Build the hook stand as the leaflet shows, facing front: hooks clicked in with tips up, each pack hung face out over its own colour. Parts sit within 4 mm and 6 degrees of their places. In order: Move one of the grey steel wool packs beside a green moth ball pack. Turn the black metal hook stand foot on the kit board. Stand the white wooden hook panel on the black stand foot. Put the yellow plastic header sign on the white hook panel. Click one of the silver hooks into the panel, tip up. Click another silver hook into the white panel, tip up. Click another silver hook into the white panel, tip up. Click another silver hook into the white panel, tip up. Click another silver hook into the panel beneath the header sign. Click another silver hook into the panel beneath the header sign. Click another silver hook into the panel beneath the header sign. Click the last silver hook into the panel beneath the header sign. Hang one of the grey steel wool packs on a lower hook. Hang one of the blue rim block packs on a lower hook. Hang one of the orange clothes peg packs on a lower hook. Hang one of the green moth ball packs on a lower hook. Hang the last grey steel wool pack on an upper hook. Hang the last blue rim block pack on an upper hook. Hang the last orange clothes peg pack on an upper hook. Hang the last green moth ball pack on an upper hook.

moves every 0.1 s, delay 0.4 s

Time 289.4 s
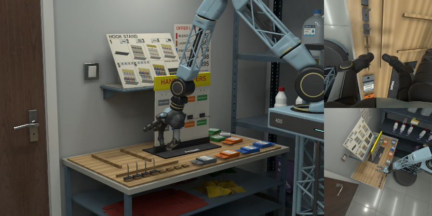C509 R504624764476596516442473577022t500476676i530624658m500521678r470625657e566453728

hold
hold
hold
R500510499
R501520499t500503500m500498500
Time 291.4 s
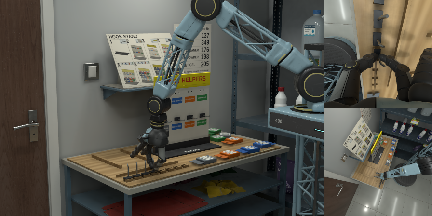C509 R493643752492599510438487577000t500487676i530620661m500511678r470621660e545472717

R505474511506498514500i500492505r500492505
R506475516509498518500r500492505
R507472521511498519500i500494503r500492505
R508470525513498518500
R509468528514499517500i500496502e518482500
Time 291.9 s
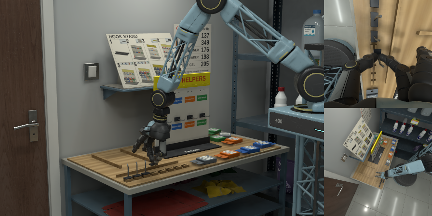C509 R494635754484598512439480576000t500488676i530607670m500511678r470609669e550466717

R511467532514501517500i500496502e515486497
R513465535515502516500e512489498
R514465538516502516500e509492499
R514465540517503515500i500498501e505496500
R514466542517503514500e501500501
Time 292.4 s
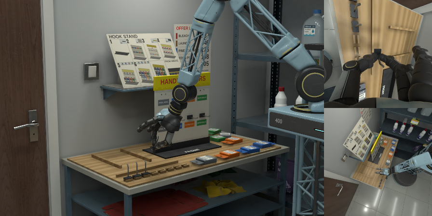C509 R497620766455584531448447567000t500488676i530600674m500511678r470600675e562454722

R515466543518504513500e497504503
R516468544519505513500
R516470544519505512500
R514472544520505512500
R513474544520505511500
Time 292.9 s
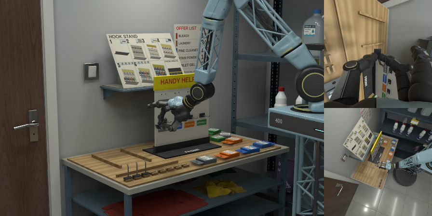C509 R504601786438558552467420550000t500488676i530596676m500511678r470600675e567450722

R512478541520506511500
R510480539520506511500
R507484536520505511500
R503488533519505510500
R500493529515505509500
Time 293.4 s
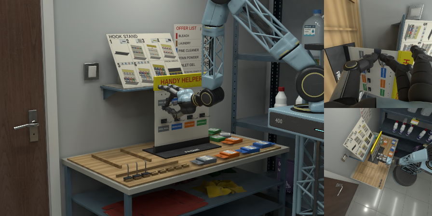C509 R511586807434526571487404523000t500488676i530596676m500511678r470600675e562456726

R497495524511504508500
R497498515506502505500
hold
R500500501
hold
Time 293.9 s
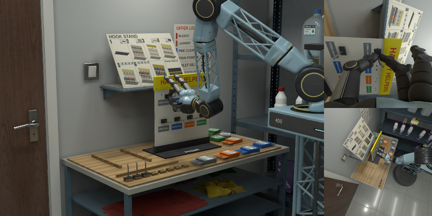C509 R513578824439493579504400494000t500488676i530596676m500511678r470600675e550471733

hold
hold
R497501507501501501500
R495503514502501502500
R493503516
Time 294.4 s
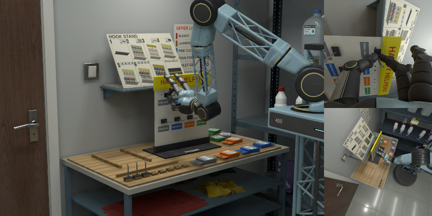C509 R513578827440488579507401491000t500488676i530596676m500511678r470600675e547476735

R494502512
R495500508
R493500510
R480499527
R472499538
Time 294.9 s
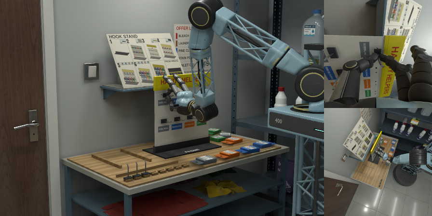C509 R511578832441486580509401489000t500488676i530596676m500511678r470600675e546479737

R489499515
R511502486
R518502477
hold
R501499501
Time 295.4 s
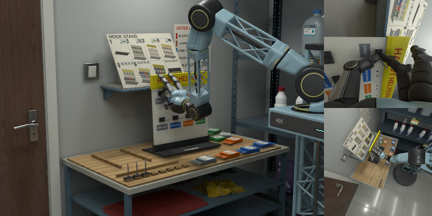C509 R504578841441485580509401489000t500492674i530596676m500516679r470600675e546482740

R502499500501500500500
hold
hold
R502499500t500506497i500499500m500490496
R503499498t500502499i500499500m500497499
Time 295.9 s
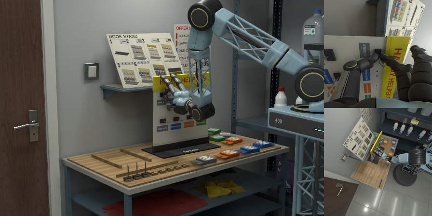C509 R508579835441486580509401489000t500489675i530596676m500512678r470599675e546480738

R503499498t500499500i500501500m500501500
R504499497i500501500e503497502
R508499490t500499500m500501500
R514499481m500501500
R520499472499500500500t500497500m500504500
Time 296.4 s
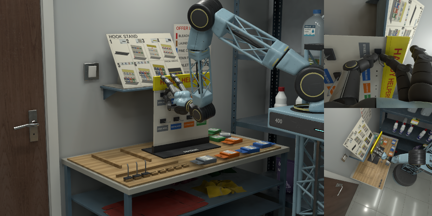C509 R508579835441486579508401488001t500488676i530595676m500512678r470599675e545481738

R522499468497500499500t500491500i500510494m500507500r500509494
R517501468491501497500t500488499i500516491m500508500r500514491
R509504469485501494500t500491500i500516490m500505500r500519487
R502508469480501492500t500496500i500516489r500515489
R498510468478500492500i500513490r500511492
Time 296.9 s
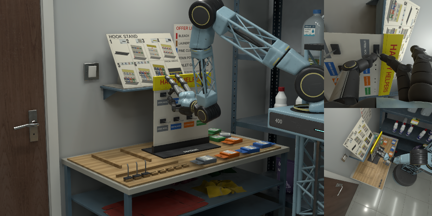C509 R515578827441486580508401489007t500485676i530596676m500515678r470600675e546478737

R493513467477500492500i500510492r500506495
R491515465477499491500
R488518462478498490500r500502498
R486519461478497490500i500501499
R483521460479497490500i500501499
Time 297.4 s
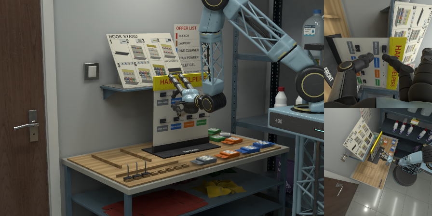C509 R517582811442515580498402518022t500476676i530621660m500521678r470622659e557461728

R482522460480496489500
R481524459480496487500
R480526459481495486500
R478526459481495486500
R478527460482495485500
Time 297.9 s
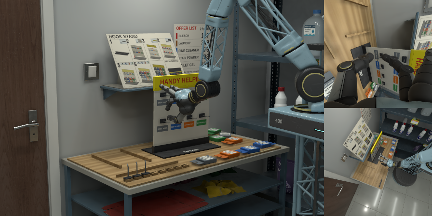C509 R511592794444548568484414549022t500476676i530624657m500521678r470624657e571448720

R477526460483495484500
R477526461484495484500
R477526462485495483500
R478525465486496482500
R478524467487496481500
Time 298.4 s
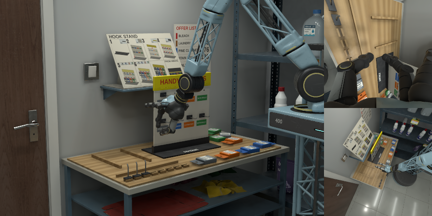C509 R501606773455578543463439570022t500476676i530625657m500521678r470625657e571446715

R480522470488496482500
R482522474492496486500
R485521477495497491500
R491514483
R497505494499499499500
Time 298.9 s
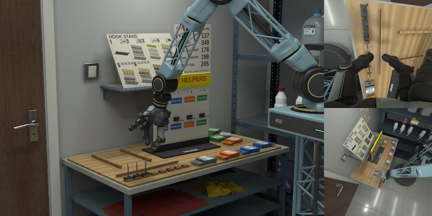C509 R490619754479596519444472578022t500476676i530625657m500521678r470625657e557457701

hold
hold
hold
R500510500
R500520501t500501500m500498500
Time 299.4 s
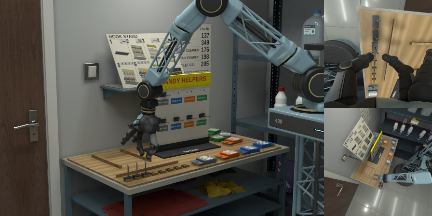C509 R484627745492599510438488577022t500476676i530625657m500521678r470625657e548467696

R500530501t500505500m500495500
R500532501m500495500
R500529500t500505500m500495500
R500523500t500505500m500495500
R500513500t500505500m500495500
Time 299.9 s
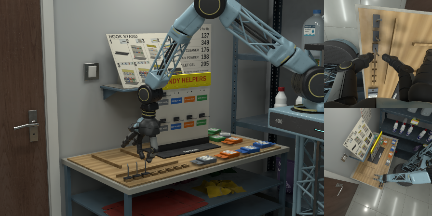C509 R484632745492599510438488577021t500476676i530625657m500521678r470625657e546469698

Rt500505500m500494500
R500500500t500505500m500494500
Rt500505500m500495500
Rt500502499i500499501m500496498r500499501
Rt500505497i500495504m500490495r500494505
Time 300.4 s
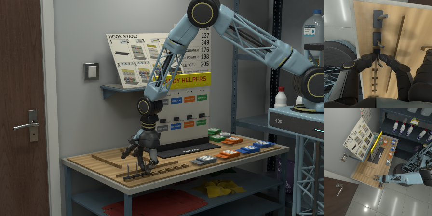C509 R484644745492599510438488577006t500484676i530625657m500513678r470625657e540477701

Rt500508495i500493506m500485492r500493506
R500498500t500509496i500492506r500492506
R501487501500500502500i500492506r500492506
R502476502500500504500t500509497i500492506r500492506
R507471507504498509500i500492505r500492505
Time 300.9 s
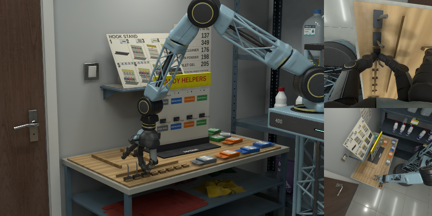C509 R484643745492599510438488577001t500486676i530623658m500510678r470623658e540477701

R512473513508496514500i500492505r500492505
R517472520513495517500i500492505m500486494r500492505
R520468528515496517500i500492505r500492505
R524466534516497517500i500492505r500492504
R526465540516498517500t500509496i500493503r500493504
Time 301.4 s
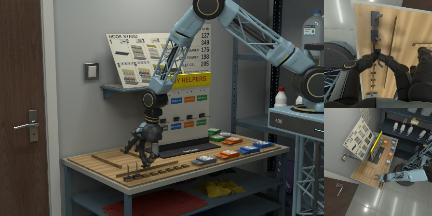C509 R485636746486598511438483576000t500486675i530611668m500509678r470611668e546470703

R528465546516499516500r500494503
R527465548516500515500
R527467550516502514500i500498501
R527469552516503513500
R528471554516504512500
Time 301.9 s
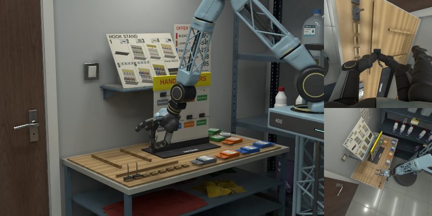C509 R496618763455582535445444562000t500486675i530597675m500509678r470598675e562454718

R527471554516504512500e505502521
R527472554516505512500e502506523
R527474556516505512500
R525475557517505511500
R525476557518505512500
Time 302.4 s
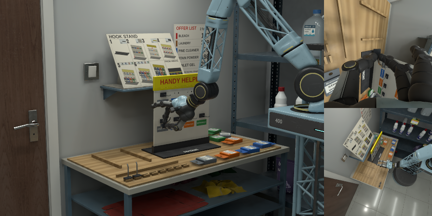C509 R510601789441558556462419544000t500486675i530595676m500509678r470595676e572449729

R524478557519505513500
R523481555519504513500
R519484551519504513500
R516487543518503513500
R511491535515503512500
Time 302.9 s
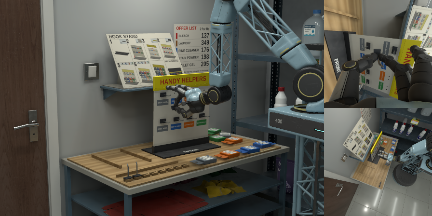C509 R523587816437528573482404521000t500486675i530595676m500509678r470595676e572453741

R507495527511503511500
R503498516506502508500
hold
R500500501501500501500
hold
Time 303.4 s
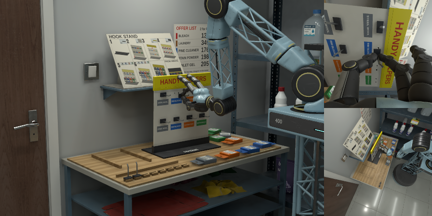C509 R531578838439493579503400494000t500486675i530595676m500509678r470595676e564469757

hold
hold
R492500507501502501500
R486500513502503502500
R484501514e497507504
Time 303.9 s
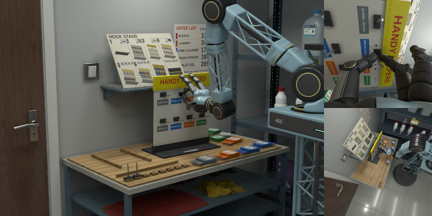C509 R531578840440487579508401490000t500486675i530595676m500509678r470595676e562474761

R489501511501501500500e500504505
R493499510
R492499512
R490499514
R490499514499500500500
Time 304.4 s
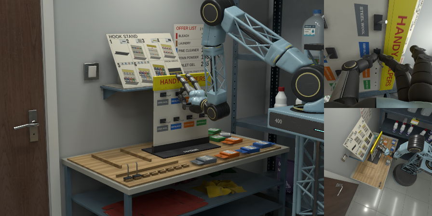C509 R527578845443485581509401488000t500486675i530595676m500509678r470595676e561476761

R490497514498500499500
R487494518496500497500
R485493521495500496500
R486494519495500496500
R487496518496500498500
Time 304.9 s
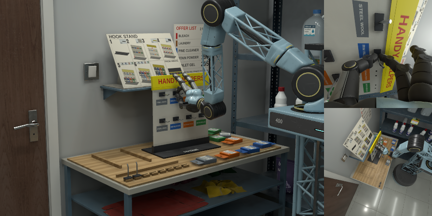C509 R524578849443485581509401488000t500488674i530595676m500510678r470595676e561477763

R488498517498500499500
R489498515
R489499514
R492499510
R496500504501500501500
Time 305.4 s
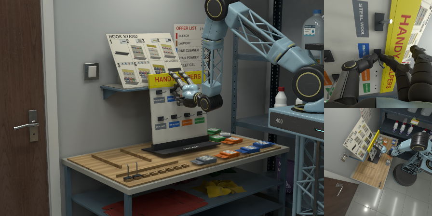C509 R520576855443494582504400495000t500488674i530595676m500511677r470595676e564472760

R499501497502500502500
R502503494503500503500
R501503494504500503500
R501503494504500503500
R501503494504499503500
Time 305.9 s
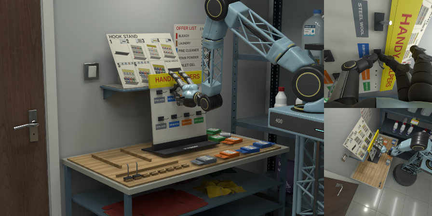C509 R520576855443494582504400495000t500488674i530595676m500510677r470595676e565471761

R501503494504499503500
hold
R498501497
hold
hold
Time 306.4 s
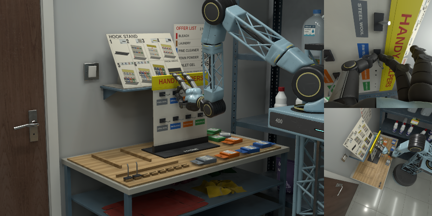C509 R523578851443487581508401489000t500487675i530595676m500510678r470595676e562476762

R498500498
hold
R499500496t500504499m500492497
R501500494t500501500m500500501
R502500492t500499500m500501500
R503500492
R505500492t500499499m500501499
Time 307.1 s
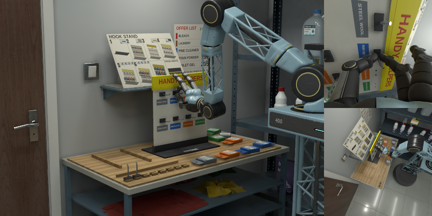C509 R523578851443485581509401487000t500487675i530595676m500510678r470595676e561478762

R506500492t500499500
R510500487t500495500i500502499m500505500r500502499
R515500479t500491501i500515492m500509500r500515492
R518500471499500499500i500520489r500522487e503492495
R516501469496500498500i500519488r500521486
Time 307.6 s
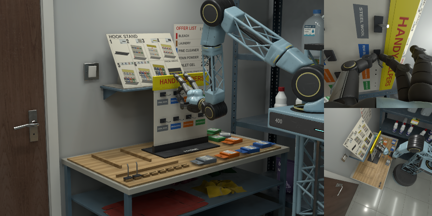C509 R525578847443485581509401488003t500486675i530595676m500512678r470595676e561477762

R509503470490500496500i500515489r500514490
R499505472483500494500i500510492r500509493
R490507471479499493500i500507494r500505496
R485510468477498492500r500502498
R481514464476498492500
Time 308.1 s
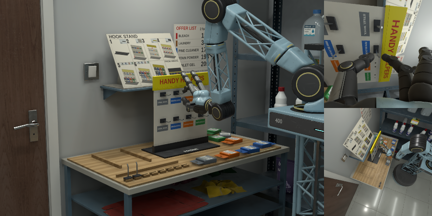C509 R532579835443489581507401491020t500477676i530615665m500521678r470617663e562474759

R477517460476497492500i500501499r500501499
R474518457477496491500r500503497
R471520455478495490500
R469521453479495489500e515483481
R468523451480495489500r500504496
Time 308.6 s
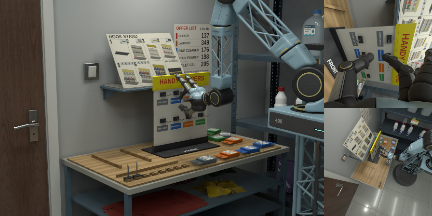C509 R526585819442525577495404527021t500477676i530624657m500521678r470622660e572456746

R468524450480495488500
R467524449481494487500
R467524449482494486500
R467525449483494485500
R469523452485495486500
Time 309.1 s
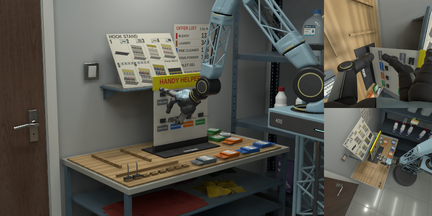C509 R511597796444559558477422558021t500477676i530624657m500521678r470622659e579446736

R473520458487496487500
R477517463489496488500
R479516466490497488500
R480516468492497487500
R480516468492497487500e472521465
